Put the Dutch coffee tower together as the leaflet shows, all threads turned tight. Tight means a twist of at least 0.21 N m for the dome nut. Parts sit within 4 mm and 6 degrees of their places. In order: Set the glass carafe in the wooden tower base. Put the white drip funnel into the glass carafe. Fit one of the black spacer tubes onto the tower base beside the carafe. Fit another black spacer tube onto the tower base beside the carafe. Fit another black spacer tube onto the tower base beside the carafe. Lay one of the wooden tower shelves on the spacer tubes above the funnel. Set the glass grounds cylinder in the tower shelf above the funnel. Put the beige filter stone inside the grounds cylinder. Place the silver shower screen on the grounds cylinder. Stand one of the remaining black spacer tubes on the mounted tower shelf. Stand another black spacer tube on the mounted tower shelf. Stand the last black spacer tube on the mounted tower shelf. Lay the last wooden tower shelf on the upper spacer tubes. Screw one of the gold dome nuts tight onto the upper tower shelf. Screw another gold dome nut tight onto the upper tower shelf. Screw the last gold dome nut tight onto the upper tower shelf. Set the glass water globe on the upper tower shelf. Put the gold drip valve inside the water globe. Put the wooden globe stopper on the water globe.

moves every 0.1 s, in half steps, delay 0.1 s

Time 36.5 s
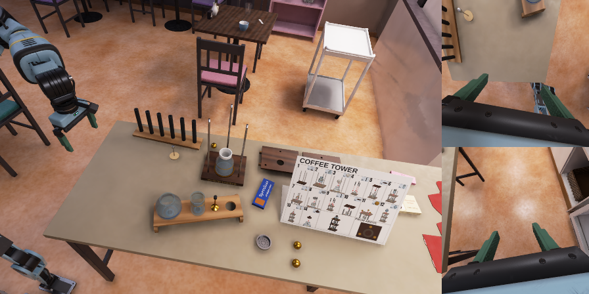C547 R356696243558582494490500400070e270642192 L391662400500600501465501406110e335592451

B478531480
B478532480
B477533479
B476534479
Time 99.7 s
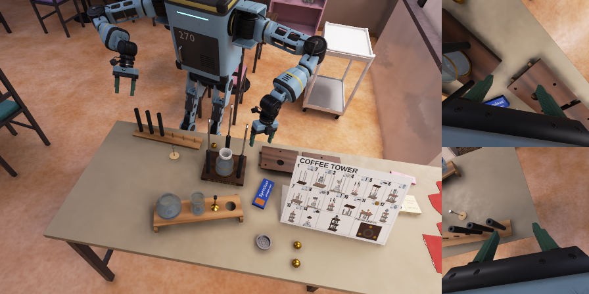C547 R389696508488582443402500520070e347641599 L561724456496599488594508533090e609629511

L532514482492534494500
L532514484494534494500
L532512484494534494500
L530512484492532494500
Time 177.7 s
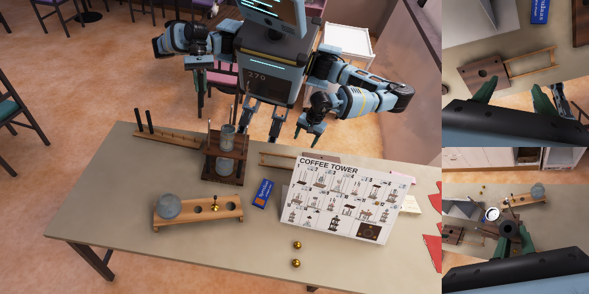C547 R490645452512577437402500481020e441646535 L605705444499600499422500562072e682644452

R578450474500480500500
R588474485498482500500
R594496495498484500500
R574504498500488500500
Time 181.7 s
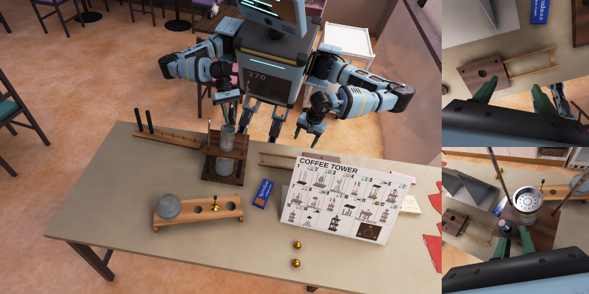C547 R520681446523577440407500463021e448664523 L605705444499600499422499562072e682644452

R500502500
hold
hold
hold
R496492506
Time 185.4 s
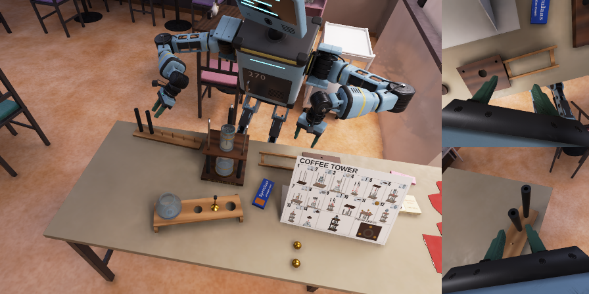C547 R427712492440576475461499592042e434664578 L605705444499600499422499562072e682644452

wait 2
R496506498
R490514496
R480526494
R472534492
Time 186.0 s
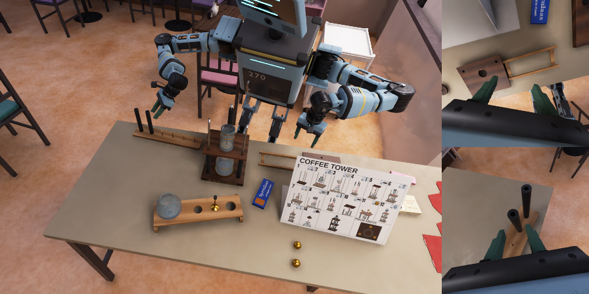C547 R425714491440576475461500592042e434665578 L605705444499600499422499562072e682644452

R468538490
R470536492
R478528494
R484518496
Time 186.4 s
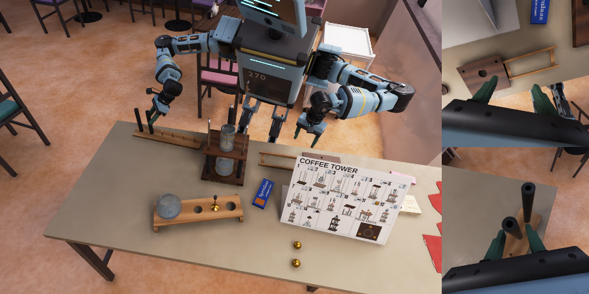C547 R418722489440577476461499592042e434667577 L605705444499600499422499562072e682644452

hold
hold
R500500500
R500500500500500500470
hold
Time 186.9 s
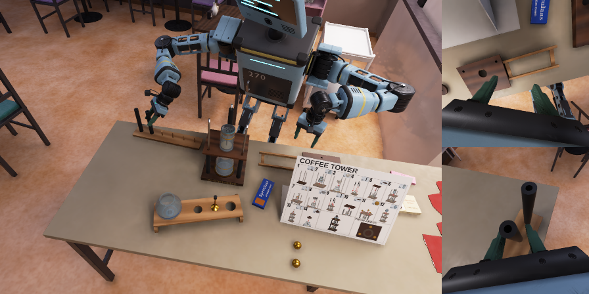C547 R417724489440576475461499592042e434668577 L605705444499600499422499562072e682644452

hold
hold
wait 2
R500498500
R500492500500500500490
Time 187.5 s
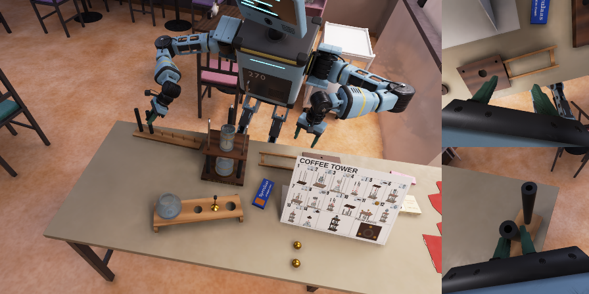C547 R417724489440576475461499592020e434668577 L605705444499600499422499562072e682644452

R500480500
R500468500
R500460500
R500458500
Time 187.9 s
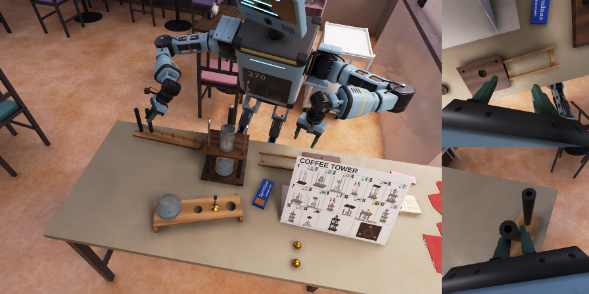C547 R417720489440576475461500592020e434666578 L605705444499600499422499562072e682644452

R500466500
R500478500
R500488500
R500496500
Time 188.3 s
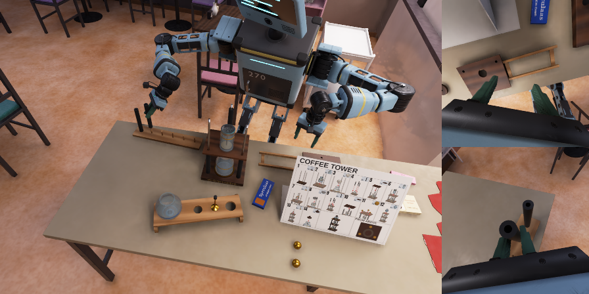C547 R417713489440576475461500592020e434664578 L605705444499600499422499562072e682644452

hold
hold
R510490494500498500500
R522478486500496500500
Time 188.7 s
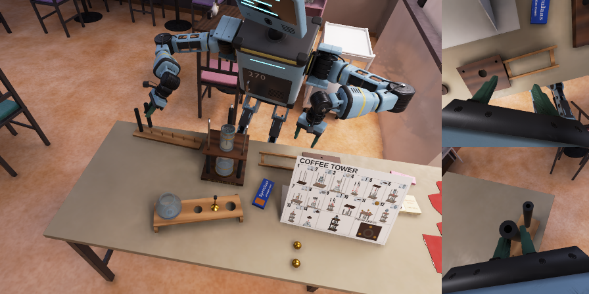C547 R417712489440576475461499592020e434664578 L605705444499600499422499562072e682644452

R542462476500490500500
R558448466500486500500
R568438460500486500500
R572436458500484500500e498490448
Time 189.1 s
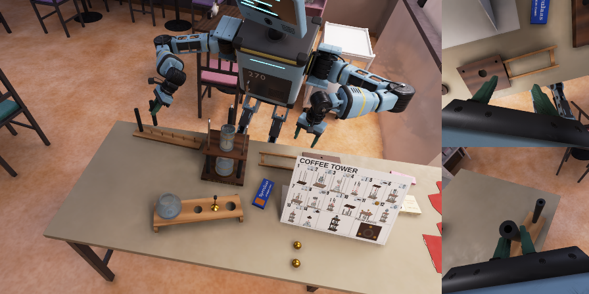C547 R428702483443576470454500589020e434664574 L605705444499600499422500562072e682644452

R570436458500484500500
R570436458500484500500
R572434458500484500500
R572434458500484500500
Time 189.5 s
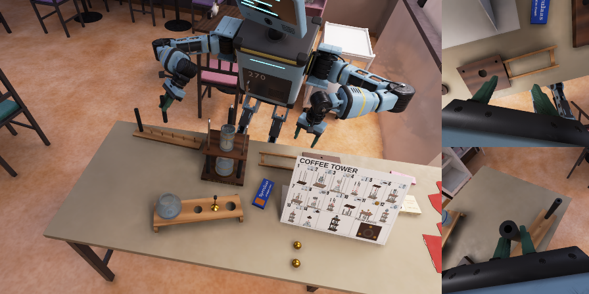C547 R444688474447576464443500582020e434662561 L605705444499600499422500562072e682644452

R572436458500484500500
R572436458500484500500e516458430
R572434458500484500500e516430440
R572436458500484498500e520416448 L500500500
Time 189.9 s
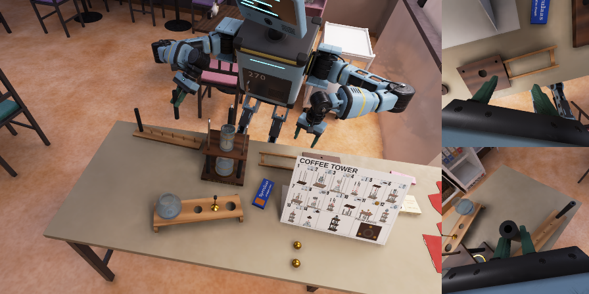C547 R460673464452576457433499575020e437657544 L605705444499600499422500562072e682644452

R574438456500484498500e526416450
R574438456500484500500e534420448
R574440454500486500500e540432448 Le500500500
R574442450500488498500e546436448
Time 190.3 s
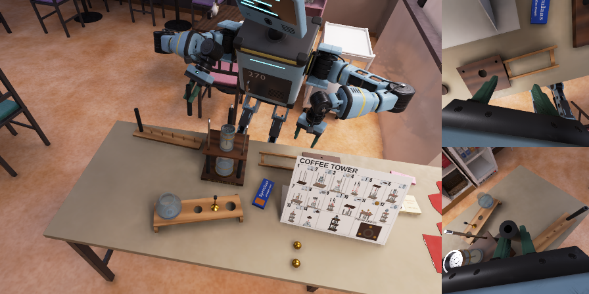C547 R476659455457577452425499566020e443638533 L605705444499600499422500562072e682644452

R574444448498488500500e552438450
R574446448498488500500e556448450
R576450448500488500500
R578450448500488500500
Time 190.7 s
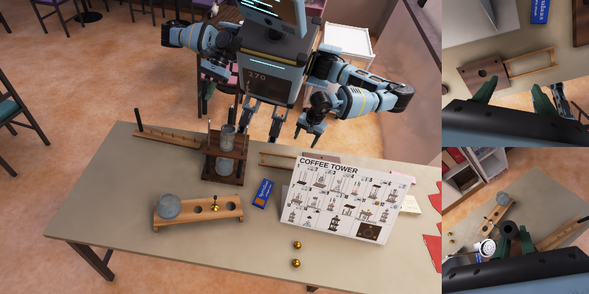C547 R493647443462577448419500559020e454625521 L605705444499600499422500562072e682644452

R580460449500488500500
R582466447498486500500
R586474447498486500500
R588480447498484500500
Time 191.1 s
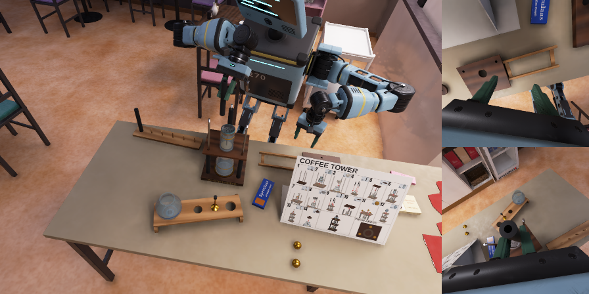C547 R511639431467577445414500551020e469619509 L605705444499600499422500562072e682644452

R588484449498484500500
R580486453498486500500
R560490464500490500500
R536494478500494498500
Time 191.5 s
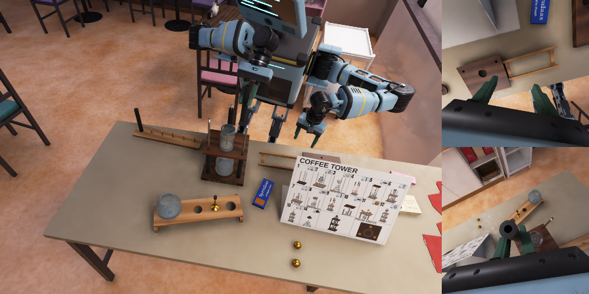C547 R529635420473577442409499542020e486617501 L605705444499600499422500562072e682644452

R516498490
R504500498498498500500
hold
R498500500
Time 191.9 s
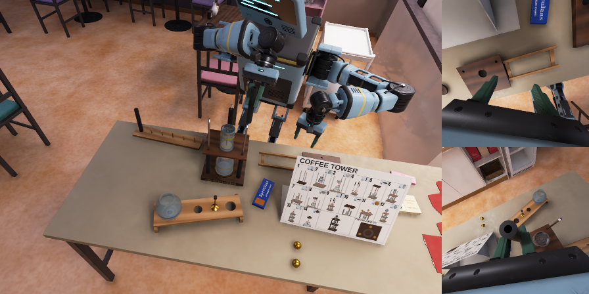C547 R533635419474576441408500540020e491616499 L605705444499600499422500562072e682644452

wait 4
R500502500
R498504500502500500500
R496506500502500498500
R498508500
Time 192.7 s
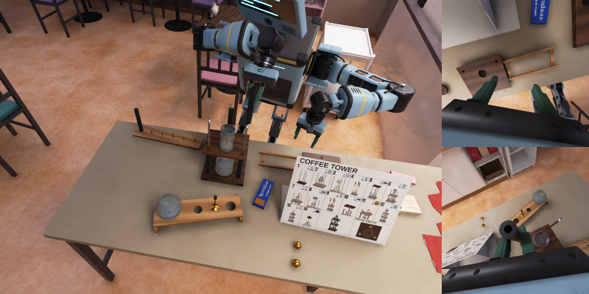C547 R532635418474577441408500540020e491617499 L605705444499600499422499562072e682644452

R498510500
R498510500502500500500
R500510500
R502510500
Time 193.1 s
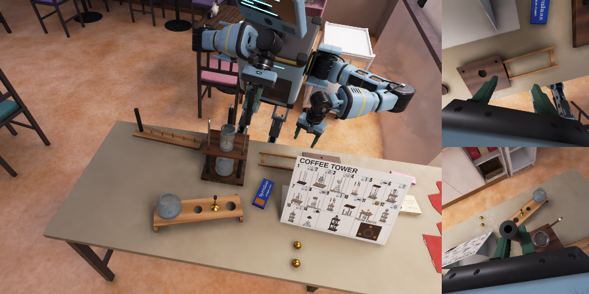C547 R531637418475578442408500540020e490618499 L605705444499600499422499562072e682644452

R502514500
R500500498
R500500498
hold
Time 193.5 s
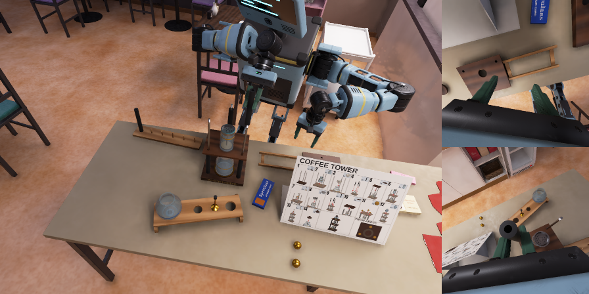C547 R532637419475577442408500540020e489618499 L605705444499600499422499562072e682644452

hold
hold
hold
R500498500
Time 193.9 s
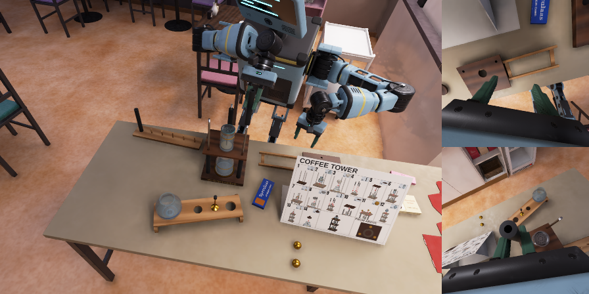C547 R532637418475578442408500540020e490618499 L605705444499600499422499562072e682644452

R500496500
hold
R502498502
R502502502
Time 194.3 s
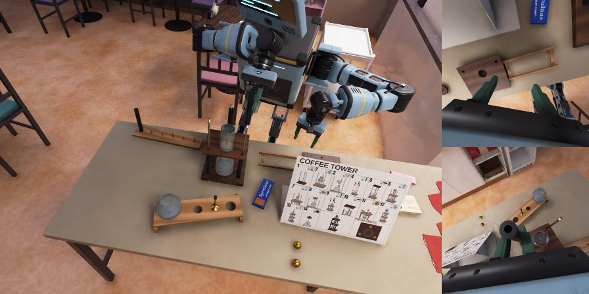C547 R532637418475578442408500540020e490618499 L605705444499600499422499562072e682644452

R500504502
R500504502
R502502504
R504502502
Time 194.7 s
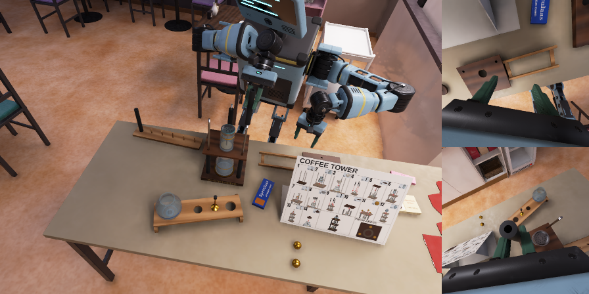C547 R532637419475578442408500540020e489618499 L605705444499600499422499562072e682644452

R504502498
R502502494
R500502492
R496502494
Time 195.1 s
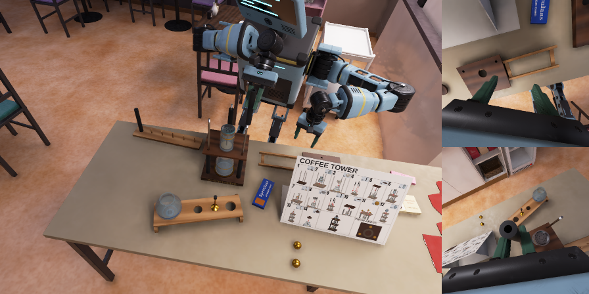C547 R532637419475578442408500540020e490618499 L605705444499600499422499562072e682644452

R492502498
R492502500
R494502504
R498502506
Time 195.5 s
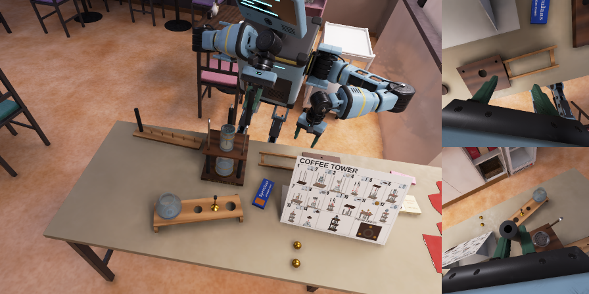C547 R531637418475578442408501540020e490618499 L605705444499600499422499562072e682644452

R500502506500500500500
R504502504
R506502502
R504504498
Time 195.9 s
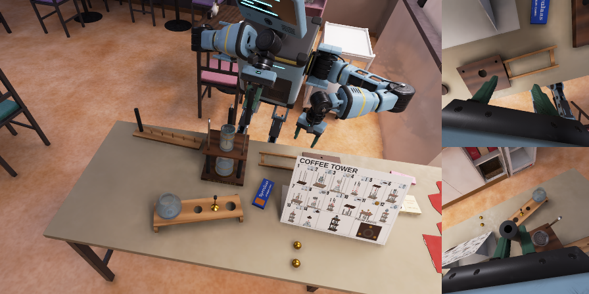C547 R532637419475577442408501540020e489618499 L605705444499600499422499562072e682644452

R500506494
R500508494
hold
R500510498
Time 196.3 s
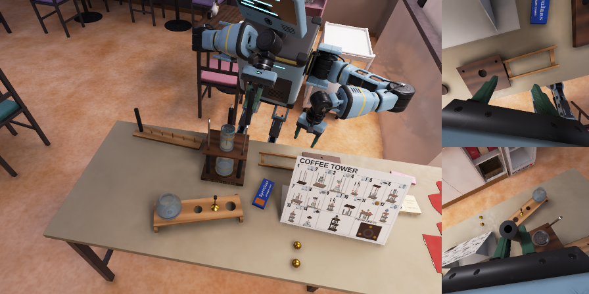C547 R532637419475577442408500540020e489618499 L605705444499600499422500562072e682644452

hold
R500510496
hold
R500508496
R500502496
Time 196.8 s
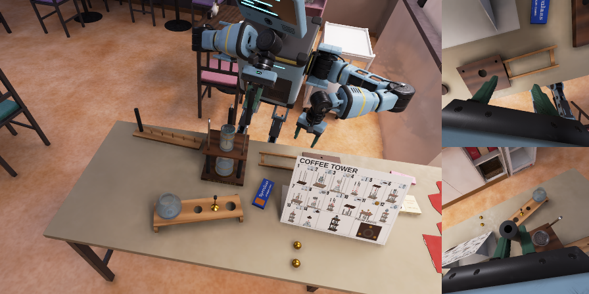C547 R532637419475577442408501540020e489618499 L605705444499600499422500562072e682644452

R500498496
R502496500
R502496504
R502500504
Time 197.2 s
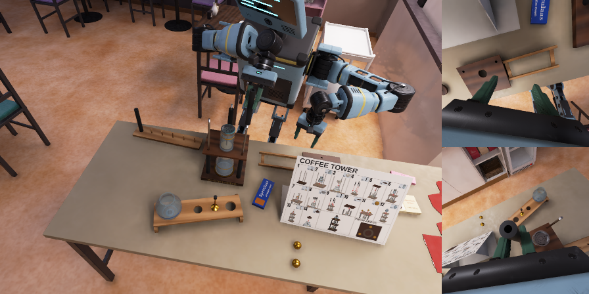C547 R532637419475578442408501540020e490618499 L605705444499600499422499562072e682644452

R500504502
R500504504
R502502504
R504502502
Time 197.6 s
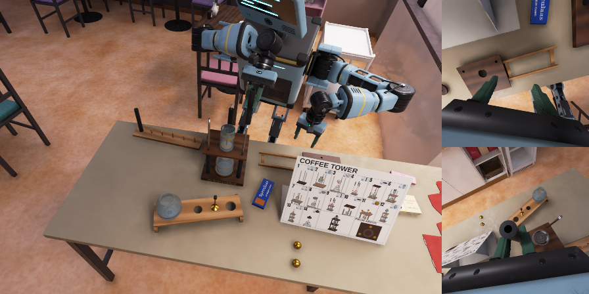C547 R532637420475577442408501540020e489618499 L605705444499600499422499562072e682644452

R504502496
R502502494
R500502494
R496502494
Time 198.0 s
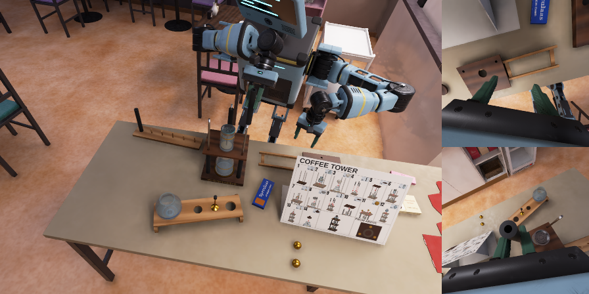C547 R533637419475578442408500540020e490618499 L605705444499600499422499562072e682644452

R494502496
R492502500
R494502504
R498502506
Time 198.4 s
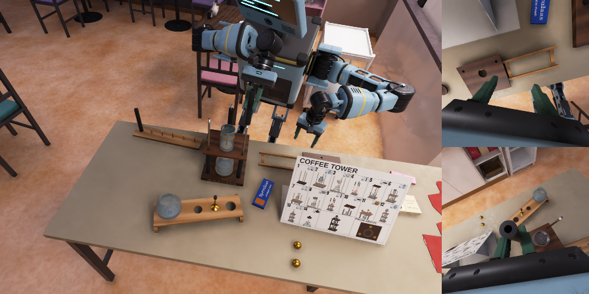C547 R532637419476577442408501540020e489618499 L605705444499600499422499562072e682644452

R500502506
R504502504
R506502502
R504504498
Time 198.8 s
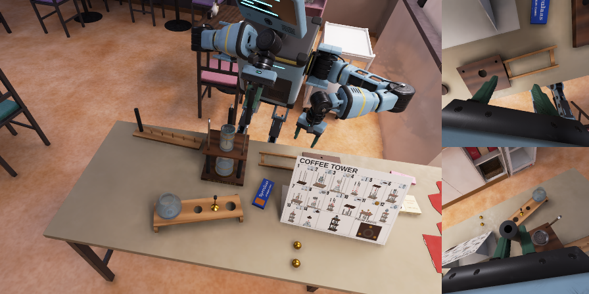C547 R532637420475577442408501540020e489618499 L605705444499600499422499562072e682644452

R500506496
R500508496
R500510496
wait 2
R500502496
